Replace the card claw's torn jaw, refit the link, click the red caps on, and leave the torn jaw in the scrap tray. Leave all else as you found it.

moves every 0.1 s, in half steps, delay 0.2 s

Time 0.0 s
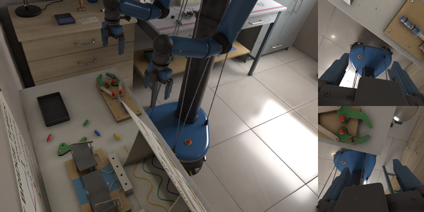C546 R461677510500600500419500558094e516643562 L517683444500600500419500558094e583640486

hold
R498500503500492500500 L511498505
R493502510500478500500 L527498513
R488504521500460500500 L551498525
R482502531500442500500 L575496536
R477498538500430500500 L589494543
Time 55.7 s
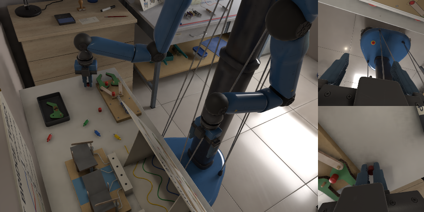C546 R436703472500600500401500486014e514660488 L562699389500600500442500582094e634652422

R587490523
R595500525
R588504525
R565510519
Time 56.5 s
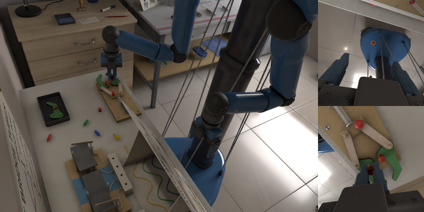C546 R465700480500600500401500486014e541662494 L563699389500600500442500582094e634652422

hold
R499504504
R498510506
R499512504
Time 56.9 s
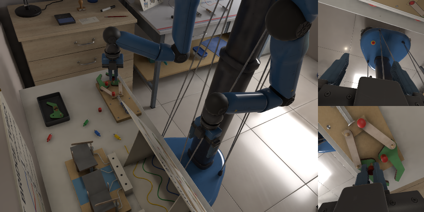C546 R465700480500600500401500486014e541662494 L562699389500600500442500582094e634652422

R499510502
R500510500
R500510500
R500510500
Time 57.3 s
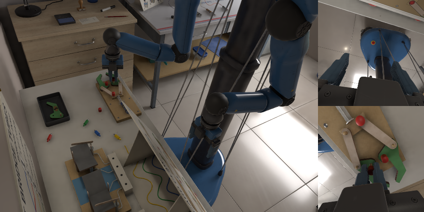C546 R465703481500600500401500486014e541662494 L562699389500600500442500582094e634652422

R500510500
R500510500
R500510500
R500512500
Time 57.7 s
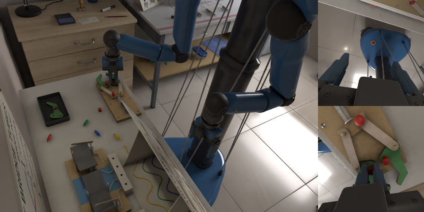C546 R465705481500600500401500486014e542662494 L563699389500600500442500582094e634652422

R500510500
R500512500
R500508500
R500502500
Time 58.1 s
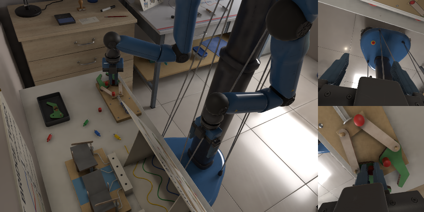C546 R465706481500600500401500486014e542662494 L563699389500600500442500582094e634652422

R500496500
R500494500
hold
hold
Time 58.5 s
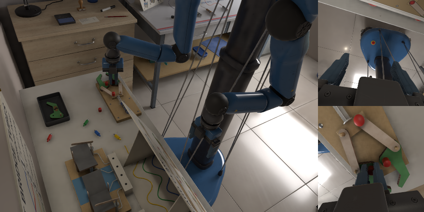C546 R465706481500600500401500486014e542662494 L562699389500600500442500582094e634652422

R500496500499500502510
R500500500500500500509
hold
hold
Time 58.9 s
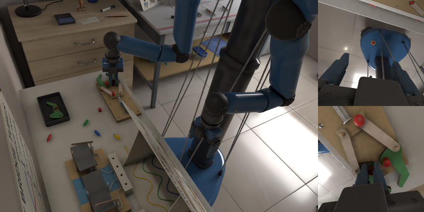C546 R465706481500600500401500486014e542662494 L562699389500600500442500582094e634652422

hold
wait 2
R500494500
R500488500
R500482500
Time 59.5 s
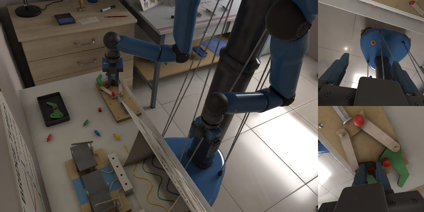C546 R465706481500600500401500486023e542662494 L562699389500600500442500582094e634652422

R501478498500500500503
R499472489
R494468476
R488478449
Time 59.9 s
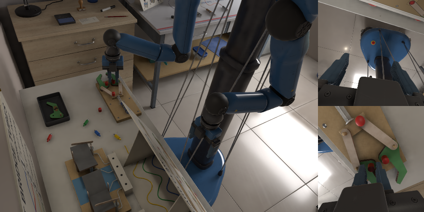C546 R465702481500600500401500487023e541662494 L563699389500600500442500582094e634652422

R482490425
R478498410500498500500
R477500405
R478500403
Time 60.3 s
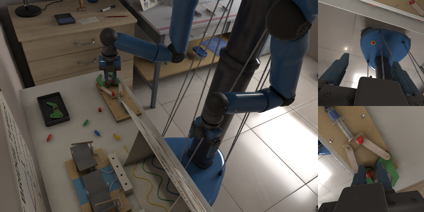C546 R462698468500600500401500486026e532663492 L563699389500600500442500582094e634652422

R479502406
R481512416
R485524432
R490532458
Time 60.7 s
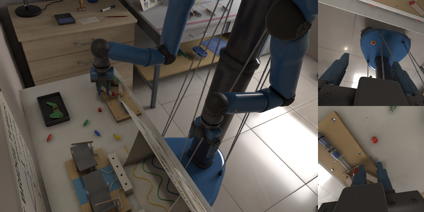C546 R457698447500600501401500486026e522662485 L562699389500600500442500582094e634652422

R496532482
R499520498
hold
R500500500
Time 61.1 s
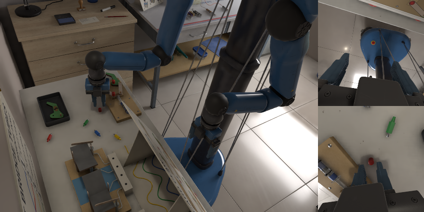C546 R455705439500600500401500486026e520661483 L562699389500600500442500582094e634652422

hold
hold
hold
R500514500
R500526500
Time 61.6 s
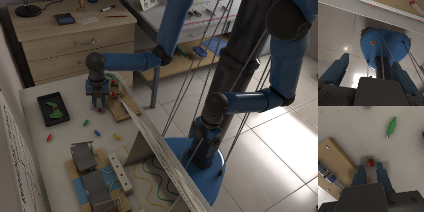C546 R455705439500600500401500486026e520661483 L562699389500600500442500582094e634652422

R500530500
R500528500
R500522500
R502514501
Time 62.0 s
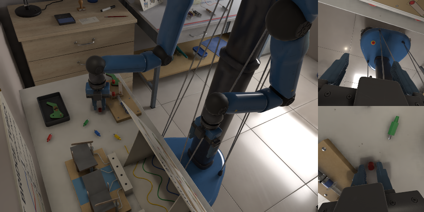C546 R455710439500600500401500486026e521661484 L563699389500600500442500582094e634652422

R502506501
hold
hold
R500500500500500500474
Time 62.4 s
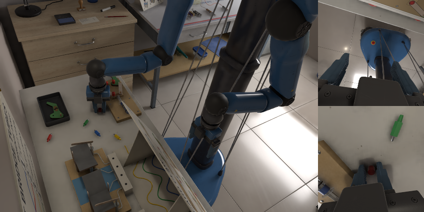C546 R455713439500600500401500486026e521661484 L563699389500600500442500582094e634652422

hold
hold
hold
hold
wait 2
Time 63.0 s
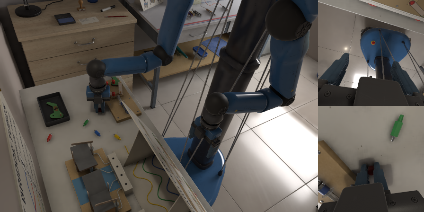C546 R455713439500600500401500486014e521661484 L562699389500600500442500582094e634652422

hold
R500488500
R499474502
R499458502
R501446502
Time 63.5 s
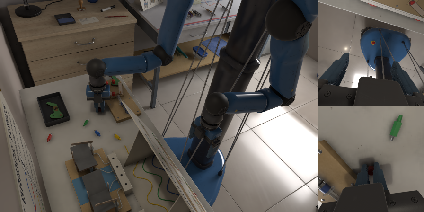C546 R455710439500600500401500486014e521661484 L562699389500600500442500582094e634652422

R513444512
R528452528
R545472549
R559490567
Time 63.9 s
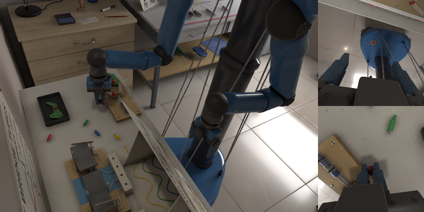C546 R458699442500600500401500486014e522662485 L562699389500600500442500582094e634652422

R568498574
R565502569
R548506552
R529508532
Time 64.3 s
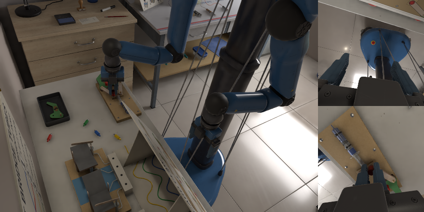C546 R472698457500600500401500486014e538662496 L563699389500600500442500582094e634652422

R513504514
R503502505
R500500500
hold
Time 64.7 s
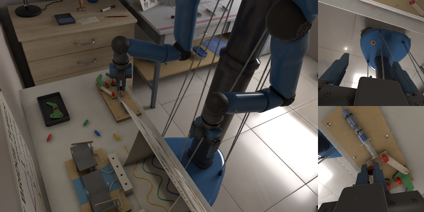C546 R476699462500600500401500486014e544662498 L562699389500600500442500582094e634652422

hold
hold
R499504504
R497510505
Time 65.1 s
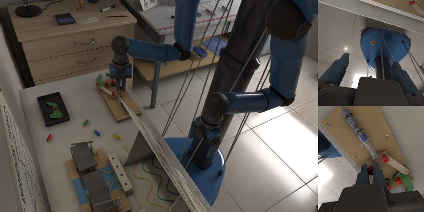C546 R476699462500600500401500486014e544662498 L563699389500600500442500582094e634652422

R497512503
R500510500
R502510501
R500510500
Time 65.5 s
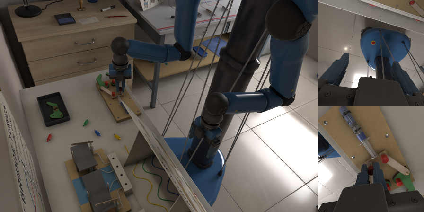C546 R476701462500600500401500486014e544662498 L562699389500600500442500582094e634652422

R500510500
R500510500
R500510500
R500510500
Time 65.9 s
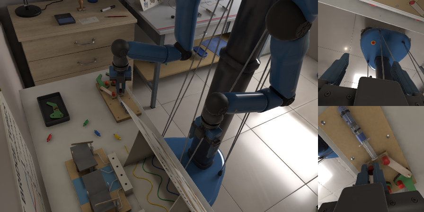C546 R476703462500600500401500486014e545662499 L563699389500600500442500582094e634652422

R500510500
R500510500
R500512500
R500508500
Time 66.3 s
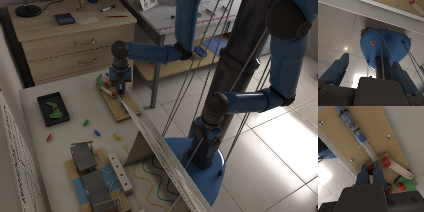C546 R476705462500600500401500486014e545661499 L563699389500600500442500582094e634652422

R500502500
R500496500
R500494500
hold
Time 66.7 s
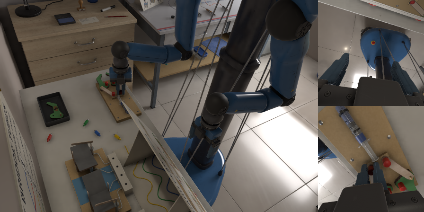C546 R476705462500600500401500486014e545662499 L562699389500600500442500582094e634652422

hold
R500496500499502502510
R500500500
R500500500500500500500
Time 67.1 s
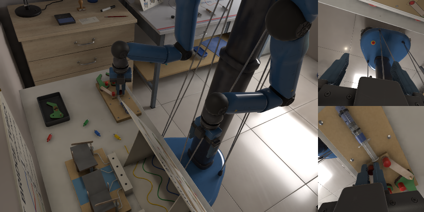C546 R476705462500600500401500486014e545661499 L562699389500600500442500582094e634652422

hold
hold
hold
hold
R500494500
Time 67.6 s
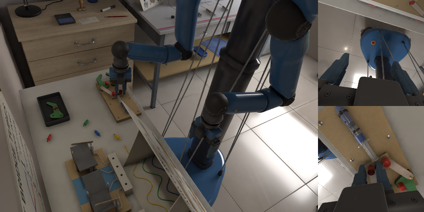C546 R476705462500600500401500486024e545661499 L562699389500600500442500582094e634652422

R500488500
R500482500
R501478502500500500540
R510472511500500500540
R519470522500500500540
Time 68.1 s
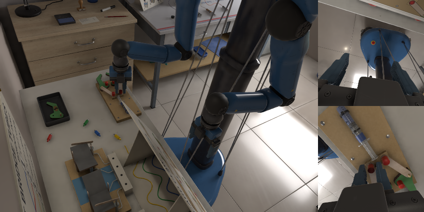C546 R476702462500600500401500486024e545662499 L563699389500600500442500582094e634652422

R535472538500500500540
R548474554500500500540
R553478557500500500535
R548482552
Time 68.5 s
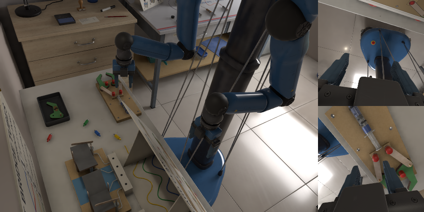C546 R481695469499600500401499486064e554660501 L562699389500600500442500582094e634652422

R537486541
R522490526
R509496513
hold
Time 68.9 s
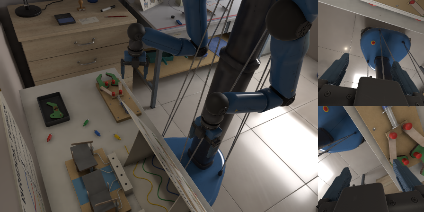C546 R491691479499600499401499486094e565656502 L563699389500600500442500582094e634652422

hold
hold
hold
hold
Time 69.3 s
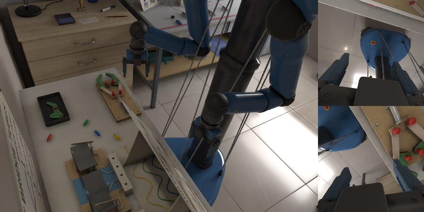C546 R492691480499600500401499486094e565656502 L562699389500600500442500582094e634652422

hold
hold
hold
hold
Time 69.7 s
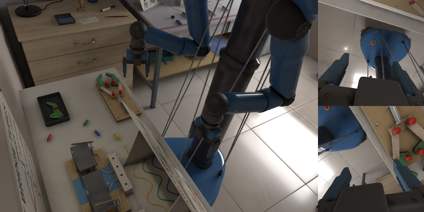C546 R492691480499600500401499486094e565656502 L563699389500600500442500582094e634652422

hold
hold
hold
hold
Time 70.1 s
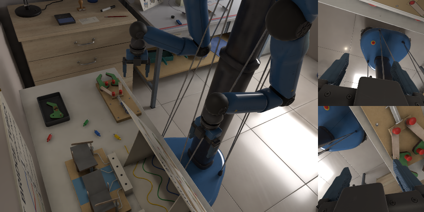C546 R492691480499600500401499486094e565656502 L562699389500600500442500582094e634652422

done
